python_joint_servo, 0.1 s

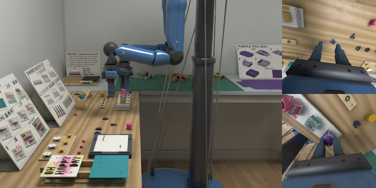R joints -22 -13 108 0 -95 149, 334 -111 84, 0 0 -100, 81 -59 0, 26. L joints 8 -8 110 0 -103 -8, 384 258 126, 0 0 -100, 1 100 0, 40. Torso joints 816. Base. Camera 250 1959 536, -1 -97 -23, -100 1 1
right.servo_j([-0.392, -0.228, 1.881, -0.002, -1.652, 2.598])
right.gripper.move(0.026)
left.servo_j([0.138, -0.133, 1.926, 0.000, -1.794, -0.144])
left.gripper.move(0.040)
torso.move(0.816)
base.move(0.000, 0.000, 0.000)

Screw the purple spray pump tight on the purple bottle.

right.servo_j([-0.391, -0.227, 1.879, -0.002, -1.651, 2.893])
right.gripper.move(0.020)
